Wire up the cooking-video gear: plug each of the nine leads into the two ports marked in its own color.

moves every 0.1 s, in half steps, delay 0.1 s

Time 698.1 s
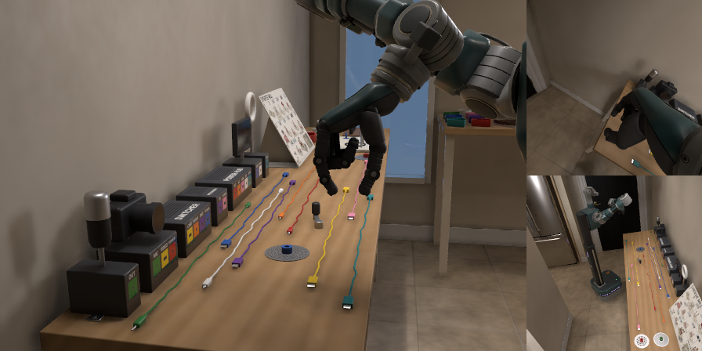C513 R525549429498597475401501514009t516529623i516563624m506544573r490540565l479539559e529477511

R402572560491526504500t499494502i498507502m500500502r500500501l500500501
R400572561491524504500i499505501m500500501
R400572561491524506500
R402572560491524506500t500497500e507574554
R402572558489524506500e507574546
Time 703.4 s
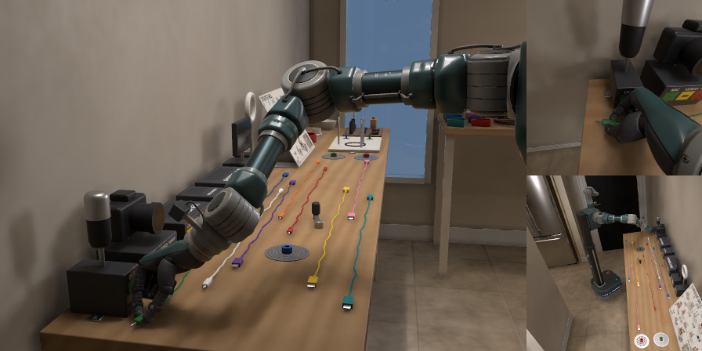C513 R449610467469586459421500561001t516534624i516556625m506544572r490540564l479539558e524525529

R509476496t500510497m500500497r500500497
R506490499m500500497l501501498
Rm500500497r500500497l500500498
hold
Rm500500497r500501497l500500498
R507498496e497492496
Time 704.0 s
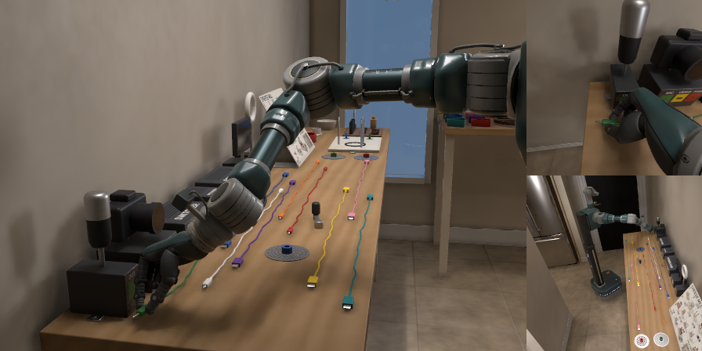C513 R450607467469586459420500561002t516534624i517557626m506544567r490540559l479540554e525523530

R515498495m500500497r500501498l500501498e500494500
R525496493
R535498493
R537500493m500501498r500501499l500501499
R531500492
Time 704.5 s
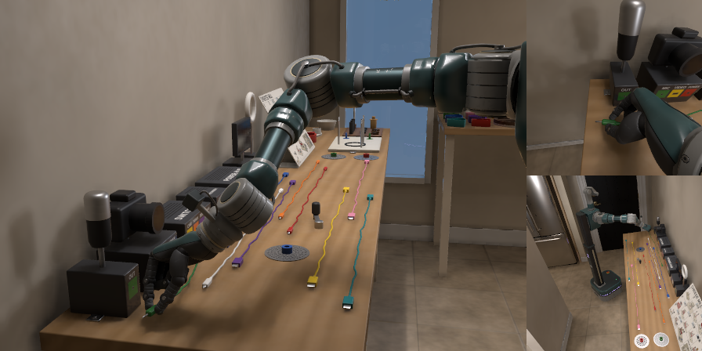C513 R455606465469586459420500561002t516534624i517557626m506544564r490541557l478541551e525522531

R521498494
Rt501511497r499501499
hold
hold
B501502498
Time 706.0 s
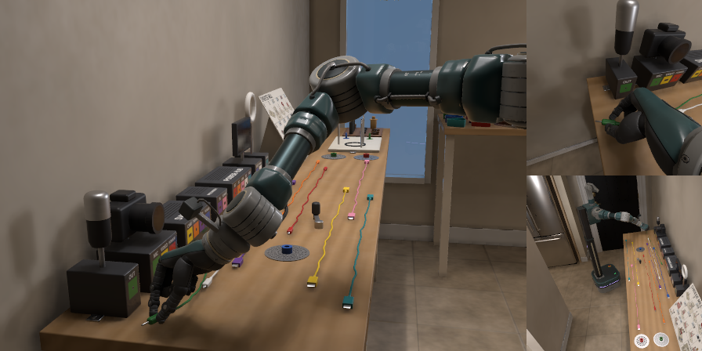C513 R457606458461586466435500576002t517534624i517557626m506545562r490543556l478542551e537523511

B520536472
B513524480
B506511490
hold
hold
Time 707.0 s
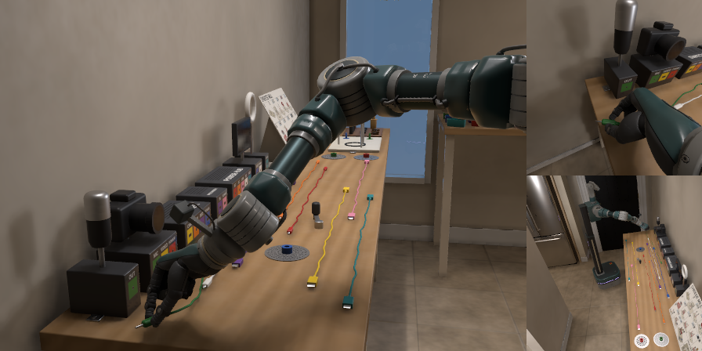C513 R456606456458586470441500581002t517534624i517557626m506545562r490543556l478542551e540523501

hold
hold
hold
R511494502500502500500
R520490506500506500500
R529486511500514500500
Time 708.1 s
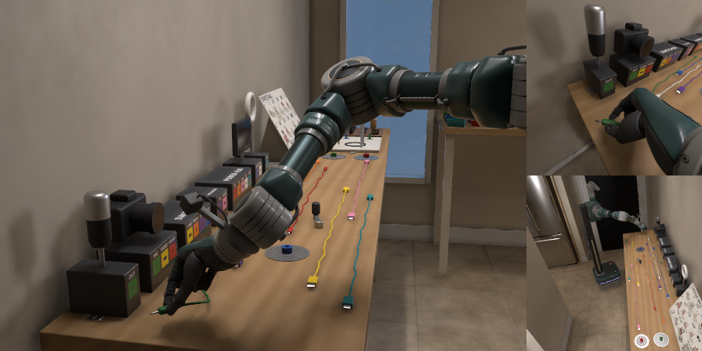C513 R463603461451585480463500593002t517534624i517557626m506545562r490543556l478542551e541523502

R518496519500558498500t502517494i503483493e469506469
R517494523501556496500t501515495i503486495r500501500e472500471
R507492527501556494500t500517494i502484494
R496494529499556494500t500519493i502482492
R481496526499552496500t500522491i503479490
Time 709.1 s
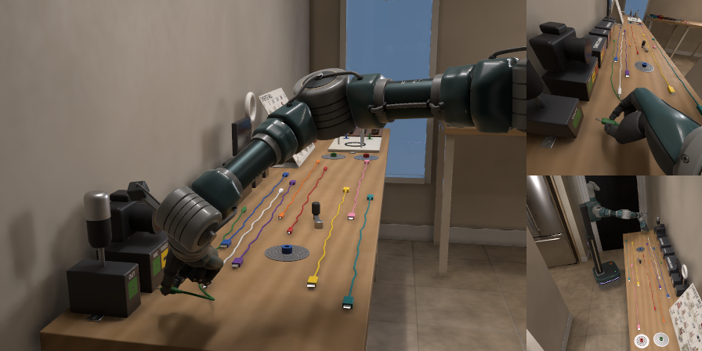C513 R461602473457588521544500590002t518534624i516557625m506545562r490543556l478542551e528527487

hold
hold
hold
R494500499500496500500
R486500503500492500500
R476500505500486500500
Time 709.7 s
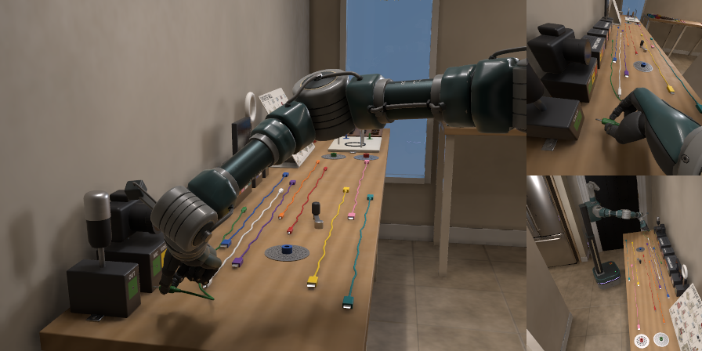C513 R460602474457587521544500590002t518534624i516557625m506545562r490543556l478542551e527527486

R473500505500484500500
R475500505502484500500
R482498504502488500500
R490498502500492500500
Rt499510497i502489496
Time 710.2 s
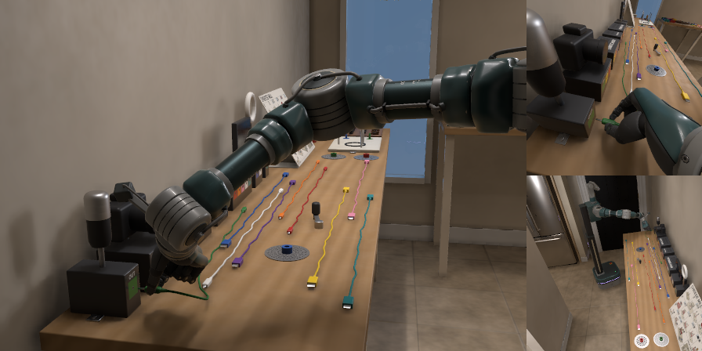C513 R453602475455588517533499594002t518534624i516557625m506545562r490543556l478542551e527526486

hold
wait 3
R504498497
hold
R504498497
hold
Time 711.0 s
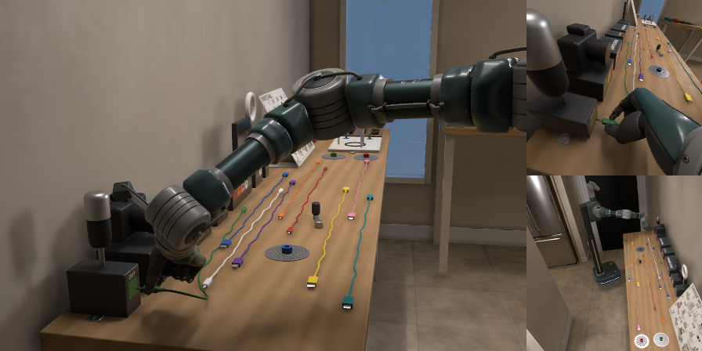C513 R453602475455588516532500595002t518534624i516557625m506545562r490543556l478542551e527526486

hold
R500498500
R498496500
R494496501
R492496502
R492498502
R494498499t498510497
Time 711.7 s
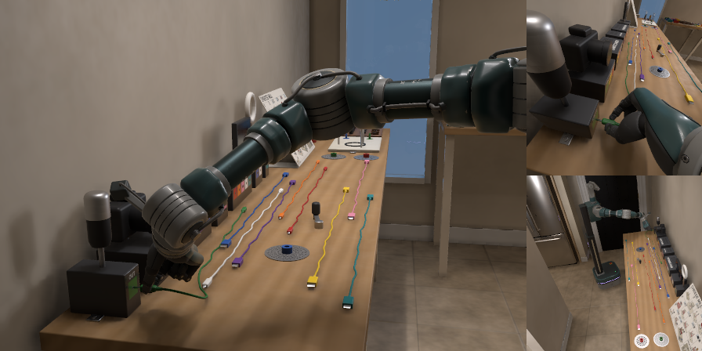C513 R451602476455588516532500595002t518534624i516557625m506545562r490543556l478542551e527526486

hold
hold
Rt500513496i502487495
Rt500515495i503484494
Rt501518493i504482492
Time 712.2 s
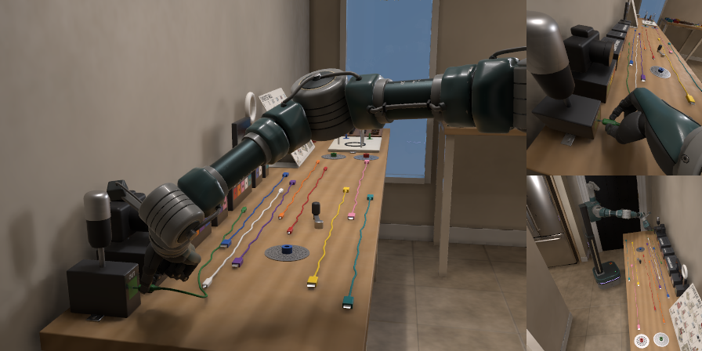C513 R451602476455588516532500595002t516534624i516556625m506545562r490543556l478542551e527526485

R497500496500502502500t501521491i504479490
R493500493500504502500t502523490i503476488
R493502493500506500500t502519493i499480491
R495500503t504521492i503478490
R495500507500504500500t504522491i503477489
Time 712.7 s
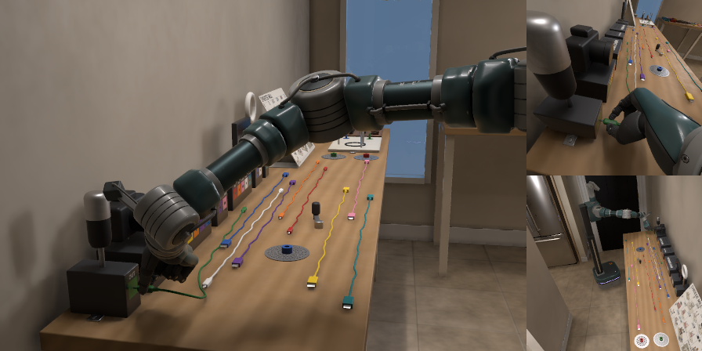C513 R450602476455588517535500594000t515535624i519556625m506545562r490543556l478542551e525527483

R496500501t504523491
Rt506523491
hold
hold
R497500496500498500500
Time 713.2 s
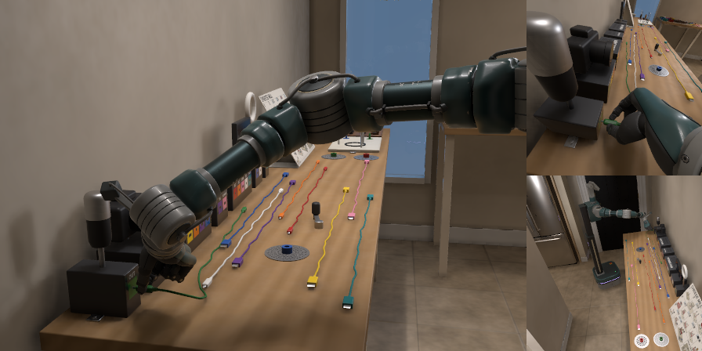C513 R449602476455588518536500593000t514535624i516556625m506545562r490543556l478542551e525527482

R495500495
R494500501t507523491
R495500507
R495500505
R494500501
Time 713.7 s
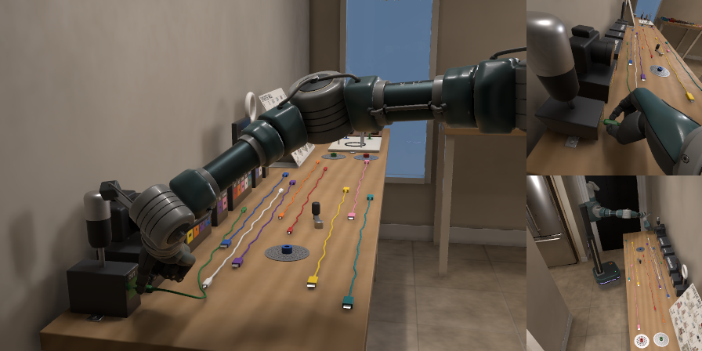C513 R448602476455588517536500593000t514535624i516556625m506545562r490543556l478542551e525528482

R493500497
Rt509523491
hold
hold
R492502502500506502500t510533483i507469482m500500501
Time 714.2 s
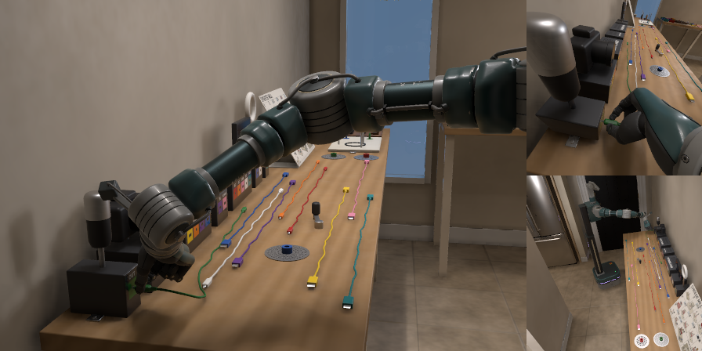C513 R448602476455588517536500593000t514535624i516556625m506545562r490543556l478542551e525528482

R490502502500510502500t510535481i508466480
R485502499500510500500t510537480i508465479
R487500496500508500500t510536481
R489500498
R490500500
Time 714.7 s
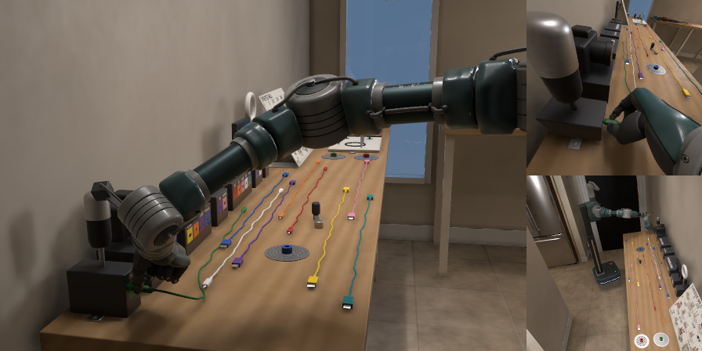C513 R447602476457588520542499591000t514537623i516557625m506545563r490543556l478542551e523529479

R492500502t511535481
R492500502
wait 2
R494500499t507519493i504480492
R496500499t500499500i500499500
R498498498i500501500
R500498498t500498500i500501500
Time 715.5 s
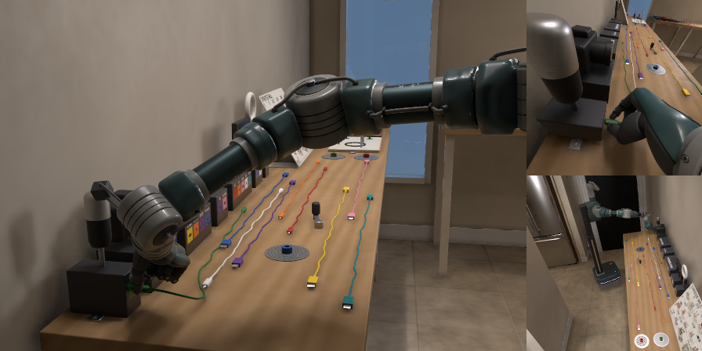C513 R447602476457588520542500591001t512536623i516559626m506545563r490543556l478542551e523529478

R505498497t501498500i500501499
R509496496t501497500i500501499
R511490496t501492500i499508499m500498503r500498503l500499503
R516486497500502500500t501488501i499514499m500500504r500499503
R526478497500506500500t501489501m500500505r500498507l501498506
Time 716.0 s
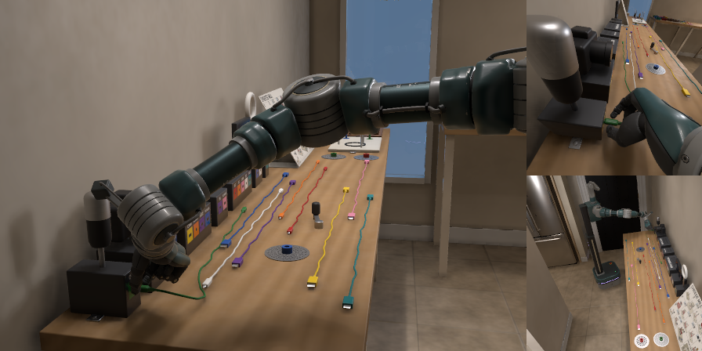C513 R447601476456588520542500591009t514530623i515564625m506544565r490542557l478541552e523528479

R542474496500510500500t501493501i500506500m500500504r500500504l501499504
R569472497500520502500m500500506r500499503l500500503
R591478498500530502500m500499505r500500502l500500502
R602486500500536502500i500499501m500500504r500500502
R598490501502538502500r500500502e517492525
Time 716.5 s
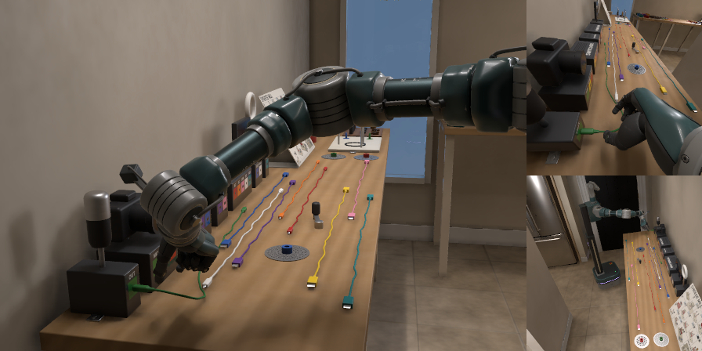C513 R462596476459587527556500583023t514521624i515573625m506544573r490541563l478540557e527525486

R578496501502530500500m500500501r500500502l501500501e506482511
R551498500502520500500l501500501e503476505
R526500499500512500500r500499501e498486498
Rr500499501e500494500
hold
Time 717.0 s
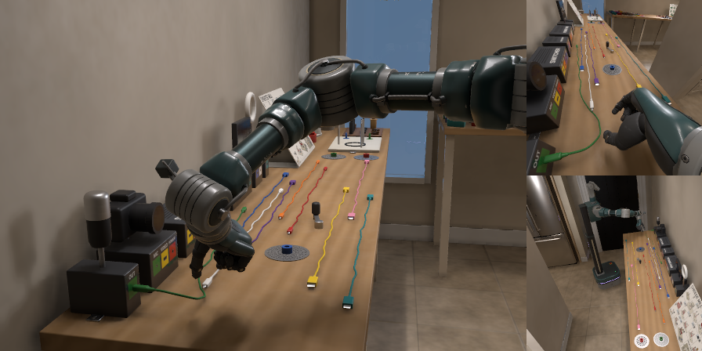C513 R477595476464586536571500571022t514521624i515573626m506544574r490541565l479540559e530521490

hold
hold
B500498500
R502498498 B499494500
B498488500
B497480500
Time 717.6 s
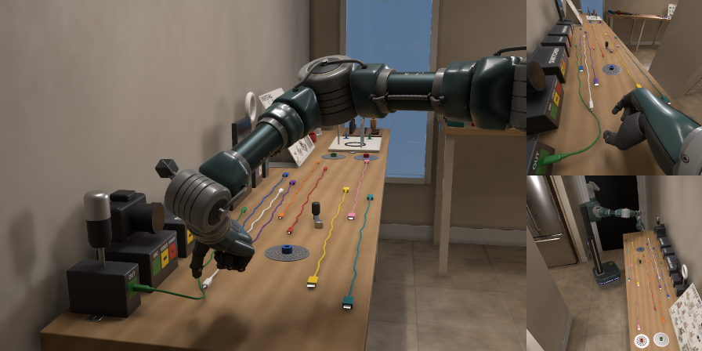C513 R476595477465587536571500571022t514521624i515573626m506544574r490540566l479540559e530521491

B497473500
B496467500
B495462500
B495457500
B494453501
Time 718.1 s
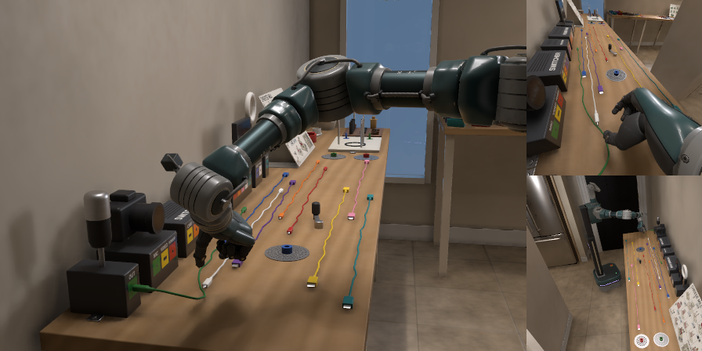C513 R476595491465587535571500570022t514521624i515573626m506544574r490540566l479540559e530521505

B494450500
B493447500
B494445500
B493445501
B493446501
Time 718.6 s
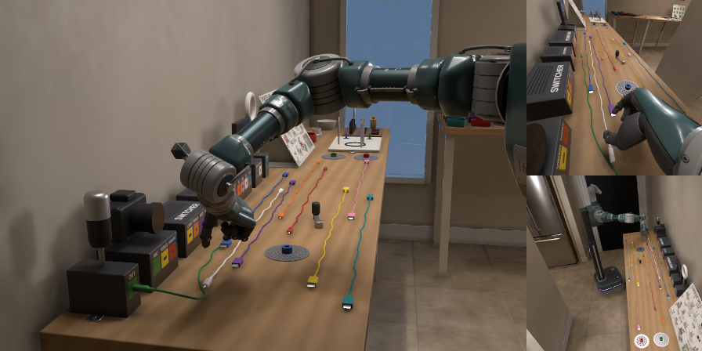C513 R476595516465587535571500571022t514521624i515573626m506544574r490540566l479540559e530521530

B493447500
B494448500
B494451500
B494455500
B495460500
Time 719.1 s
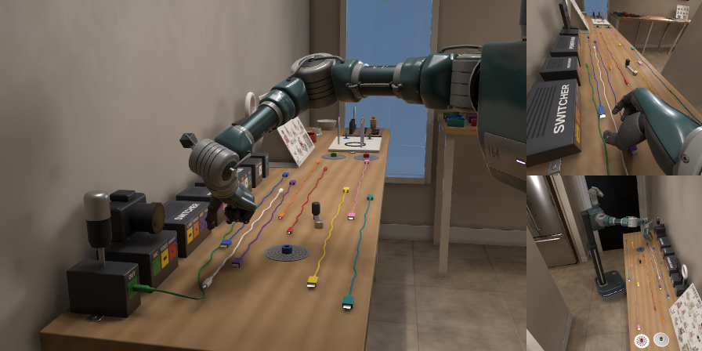C513 R476595543465587535571500571022t514521624i515573626m506544574r490540566l479540559e529521556

B496465500
B497470500
R502498498 B497476500
B498483500
B498491500
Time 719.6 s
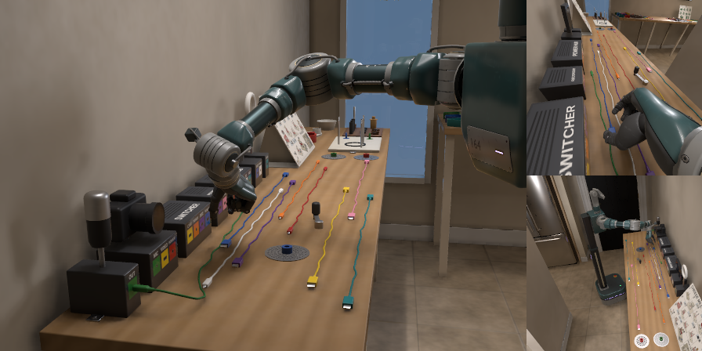C513 R476595560465587535571500571022t514521624i515573626m506544574r490540566l479540559e529521574

hold
hold
hold
hold
hold
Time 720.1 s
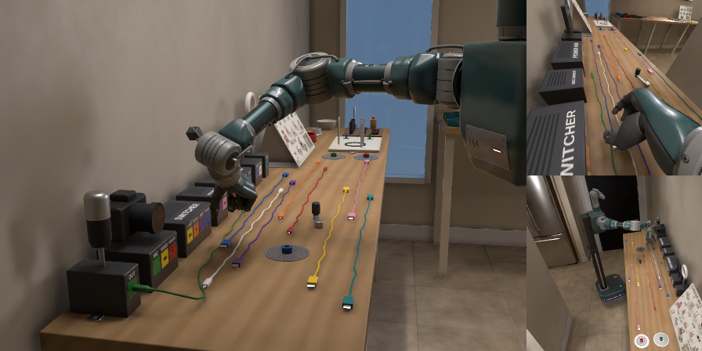C513 R476594562465587535571500571022t514521624i515573626m506544574r490540566l479540559e529521576

hold
hold
hold
R513498506500502500500
R525498515500506500500
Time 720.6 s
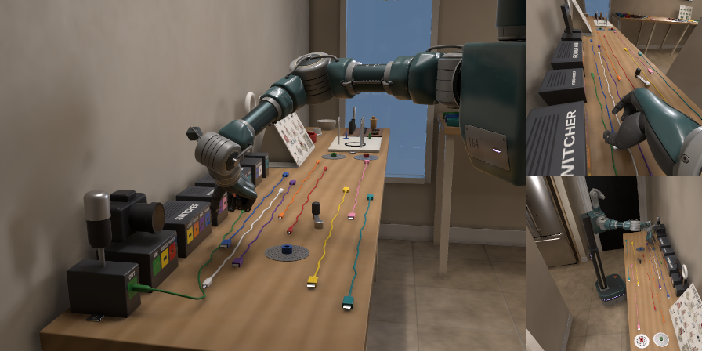C513 R476595563465587535571500571022t514521624i515573626m506544574r490540566l479540559e529521576

R542498538500512500500
R551498559500516502500
R552500588502520502500
R547500605502520500500
R540500618502520500500
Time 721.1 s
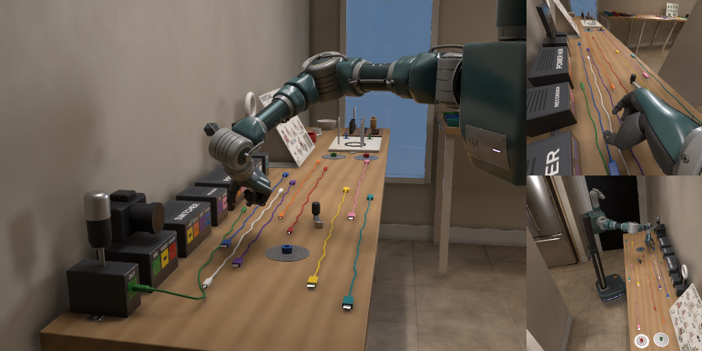C513 R487595577469586540579500561022t515521624i515573626m506544574r490540566l479540559e537521585

R532500622500520500500
R522506622500520502500
R511512616502520502500
R498522600502518500500
R487528580502516500500e484512489
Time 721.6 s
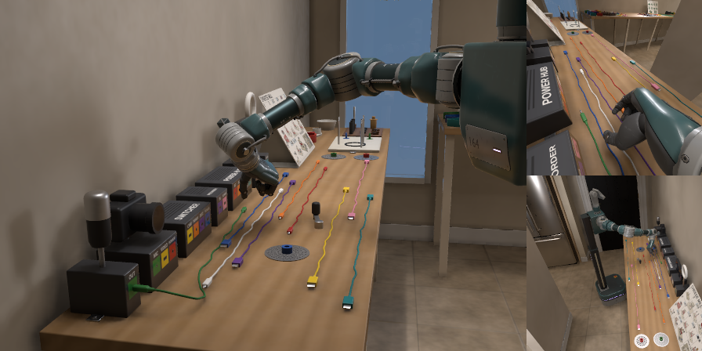C513 R492597608476586545588500547022t515521624i515573626m506544574r490540566l479540559e550522596

R482526553500512502500e474512483
R484518530500508502500e476506482
R492508512e481506487
Re493508495
hold
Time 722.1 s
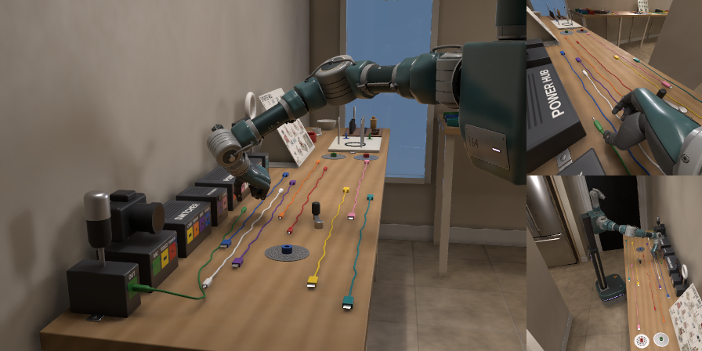C513 R489602619480586547592500540022t515521624i515573626m506544574r490540566l479540559e546524593

hold
hold
R498506509
R494514520502502500500
R489524529
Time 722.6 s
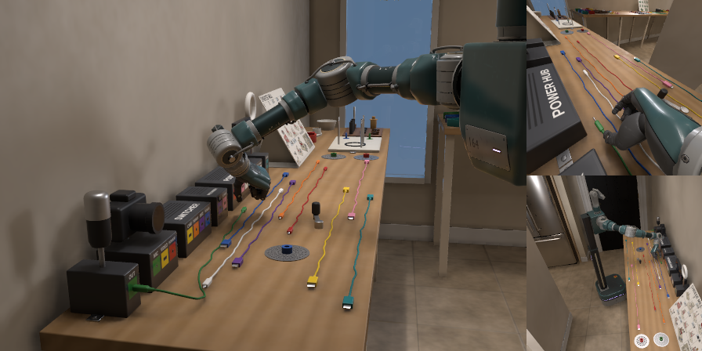C513 R488603620479586547592500540022t515521624i515573626m506544574r490540566l479540559e547524593

R487530529
R492530522
R498526509
R502520500
R502514498
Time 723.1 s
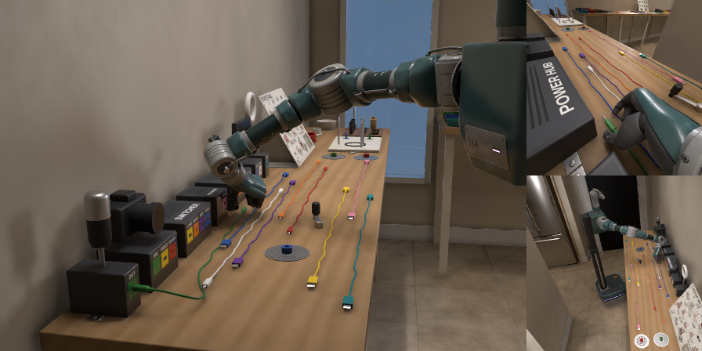C513 R486611625480586548592500539022t515521624i515573626m506544574r490540566l479540559e543529590

R502506498
hold
hold
R495502497t501505500i500494500
R491500494
R491500494498500502500
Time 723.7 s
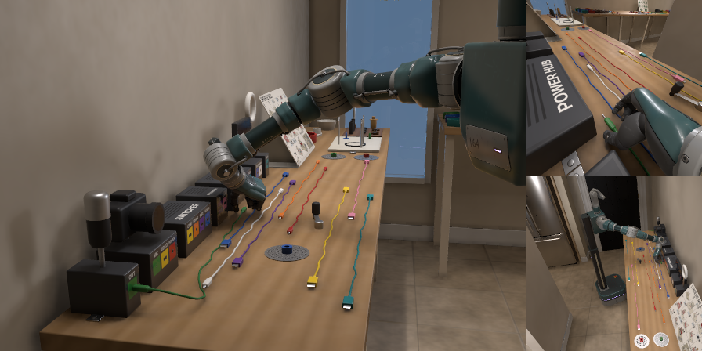C513 R486611625481586548592499539022t515522624i515574626m506544574r490540566l479540559e541530588

Rt500504500i500498499
Rt500503500
Rt500503500
Rt500503500
Rt500504500i500499500
hold
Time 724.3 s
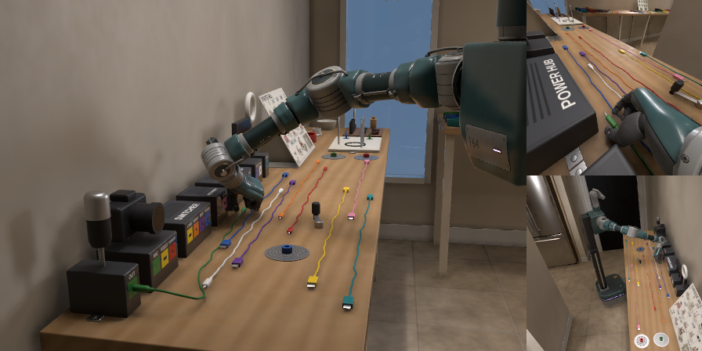C513 R484611625480586548592500539014t515530624i515573626m506544574r490540566l479540559e541530588

Rt500503500
Rt499503500i499499500
Rt499503500
Rt499503500
Rt500503500
Rt500503500
Rt501503500
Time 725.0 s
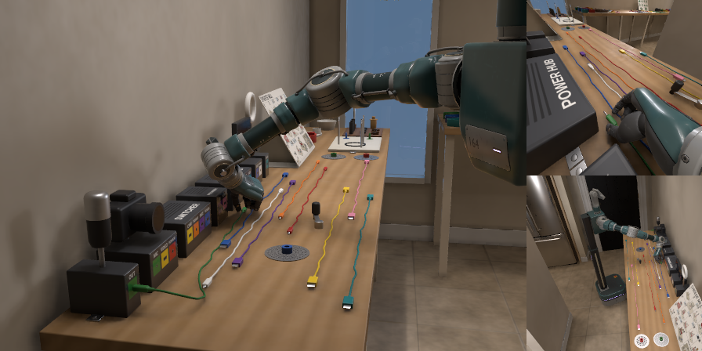C513 R484611625480586548592500539008t515535624i515574626m506544574r490540566l479540559e541530588

R502498498t500503500
Rt500503500
Rt500503500
Rt500504500
Rt500504500
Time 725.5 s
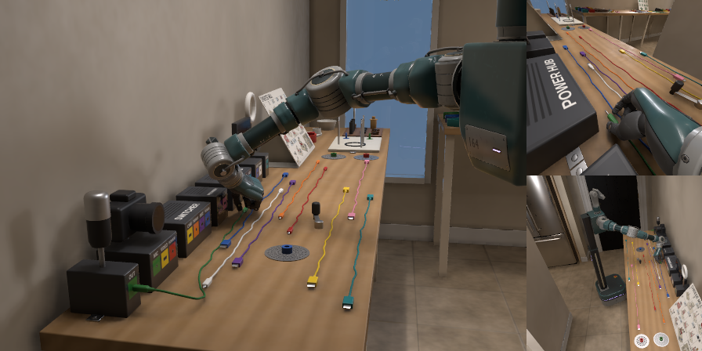C513 R484611625480586548592500539004t515540624i515574626m506544574r490540566l479540559e541530588

Rt500505500
Rt500504500
hold
Rt500503499i500496499
Rt501512495i502484497m500500499r500500498l500500499
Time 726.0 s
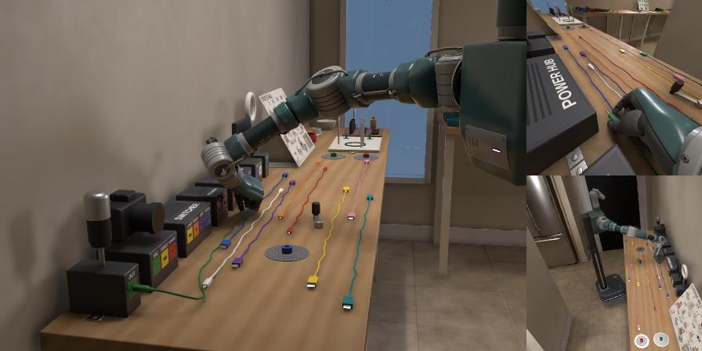C513 R484611625480586548592500539000t515544625i515574626m506544574r490540566l479540559e541530588

Rt502522488i503473492m500500497r500500497l500500497
R504498497t503527485i504469489
Rm500500497r500500497
Rm500500497r500500497l501501498
Rm500500497l501501498
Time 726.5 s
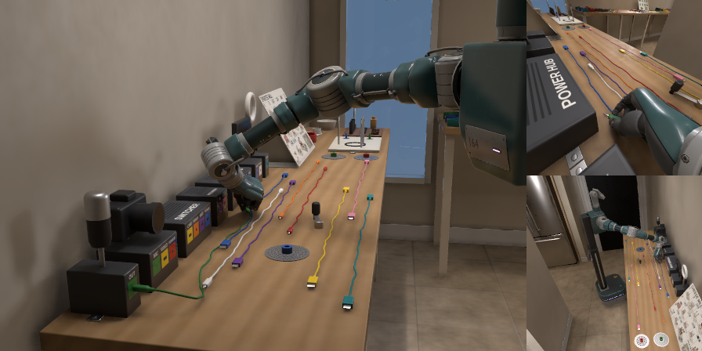C513 R484611624480586547592500539000t514548623i514569625m507544571r490540563l478540556e541530588

R502496498t505524487i505473490m500500497r500500497l501501498
R502488498t505523488i505474491m500500497l500500498
R504480497t505522488m500500497r500501497l500500498
R512470498t505521490i503476492m500500497l500500498
R514470497t504510495i500490497m500500497r500501498l500501498
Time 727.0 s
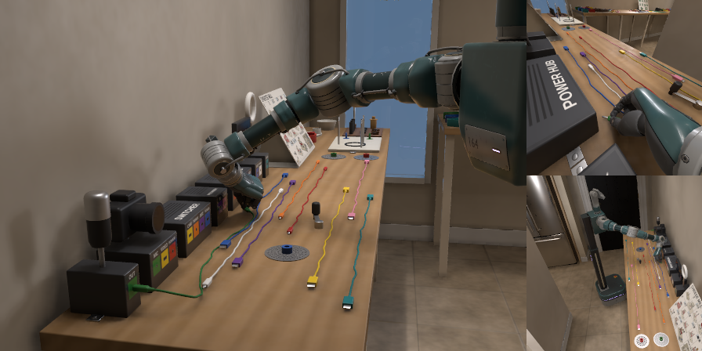C513 R484610624480586547592500539000t513551622i518563624m507544566r490540559l479541553e541529588

R512480498t503507497i499493498m500500497r500501498
Rt502490504i498507502m500500501r500500501l500500501
Ri498502502m500499510r500499509l501498508
R502498498t502492503i499501502
Ri500497501
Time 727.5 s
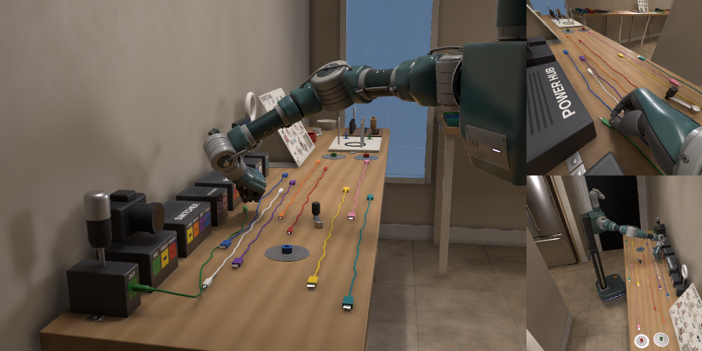C513 R486606624480586547592500539000t515546624i516565625m507544567r490540559l478540554e544527591

Rt500496500i501494500l500500502
Rt500488500i500499500
hold
hold
hold
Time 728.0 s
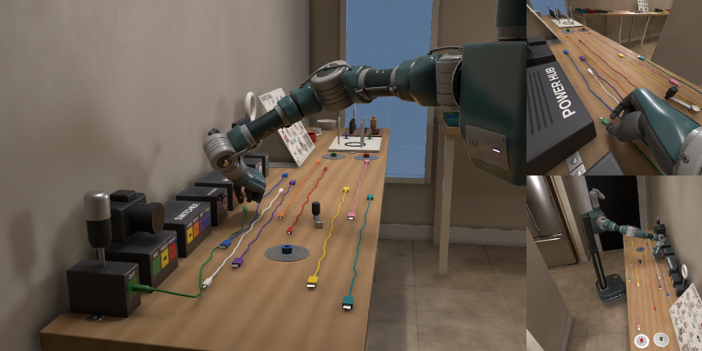C513 R486606624480586547592500539003t515535625i516561626m507543574r490540566l479539559e544527591

hold
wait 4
R504492497
R504484497
R506480491
R509482482
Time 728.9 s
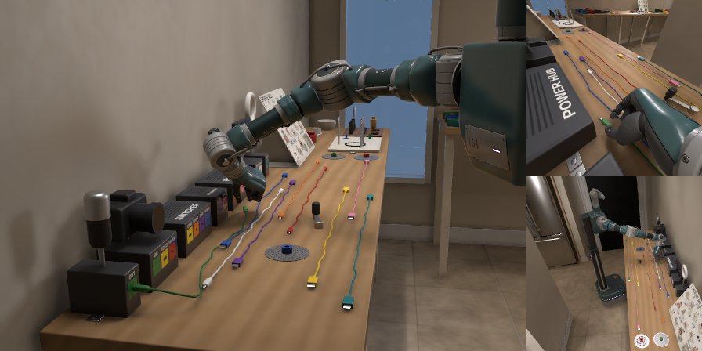C513 R486605624480586547592500539006t515532625i515562626m507543574r490540566l479539560e544526591

R513492471
R514502469
R512506477
R506502491
hold
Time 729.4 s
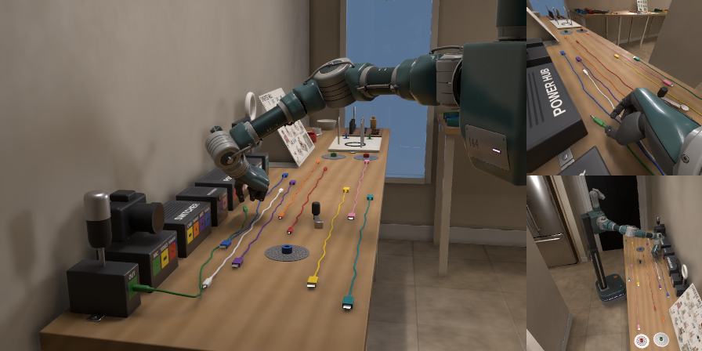C513 R488603619480586547592500539006t515532625i515562626m507543574r490540566l479539560e546525592

hold
Rt500496500i500504500
Rt500490500i500510500
Rt500490500
hold
hold
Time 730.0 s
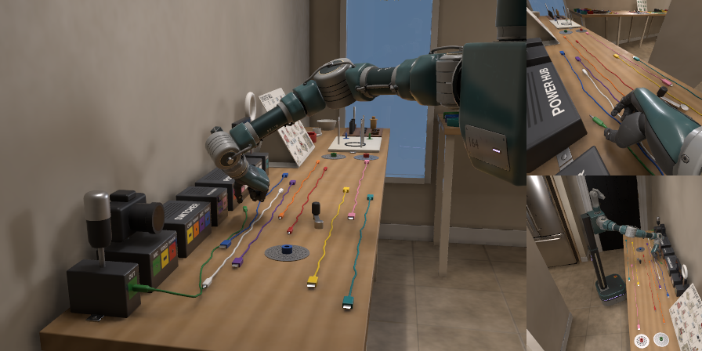C513 R488603619480586547592500539018t515524625i516570626m507543574r490540566l479539560e546525592

hold
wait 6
R498504509t500506500i499493500
R494510520500502500500
R492518530t500506500i500493499
R490524531500502500500
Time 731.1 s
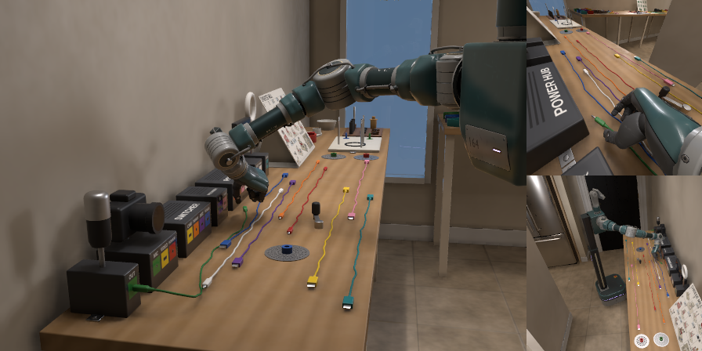C513 R487605621480586548592500538016t515525625i515567626m507543574r490540566l479539560e545526592

R494526522t500506499i501492498m500500499r500500499l500500499
R498524509t500502500i500499500m499500500r499500500l500499500
R502518500t500505499i500496499l500499500
R502512498t500499500i500503501m500500501r500500501l500500501
R504506497
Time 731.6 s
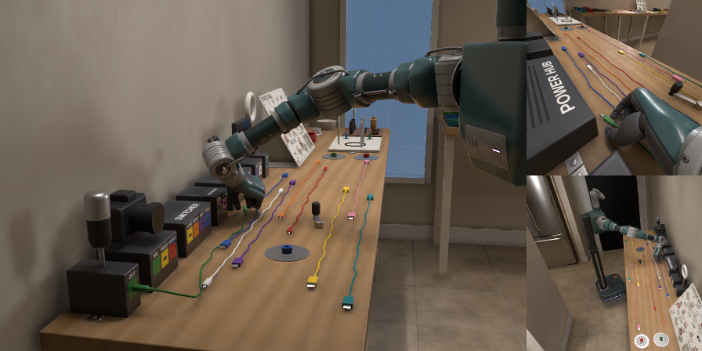C513 R485611625481586548593500537007t515530624i516562625m506543574r490540566l479539559e542530589

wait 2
Rt499499501i499502500
hold
R502500498
R502504500
Rt499498500
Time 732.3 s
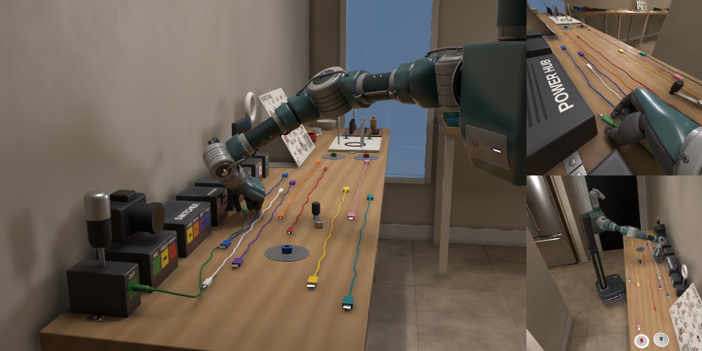C513 R485612625481586548593500537008t516531625i515564625m507543575r490540566l478539560e541531588

hold
Ri500500501
Rt498498500
hold
Rt499502500i500497500
R500504498t500504500i501494500
R497502496i501493500
Rt500505500i501492499
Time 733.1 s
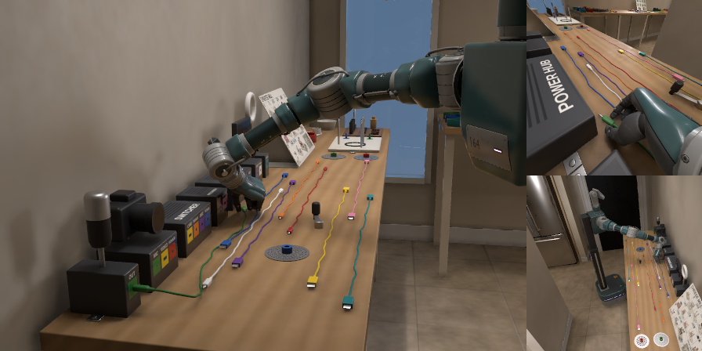C513 R485612625481586548593500537006t515532624i516561626m507543575r490540566l478539560e541531588

R497502496t499504500i500492499
Rt500502499i500494498
Rt500507497i501489496m500500498r500500498l500500498
Rt501512496i503484494m500500497r500500497l501500497
R501496496t502520493i504479491m500500497
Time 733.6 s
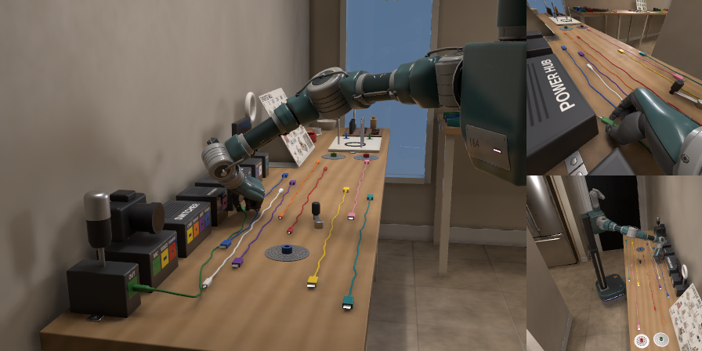C513 R485612625481586548593500537002t515534624i516557626m507543574r490540565l478539559e541531588

R501488496t503524491i505475489m500500497r500500497l501501497
R505478497t502521492i504478490m500500497r500500497e501486504
R512468498t502514495i503485494m500500497l501500498
R515472495t502511497i502489496m500500497r500500497l500500498
R512484498m500500497l500500498
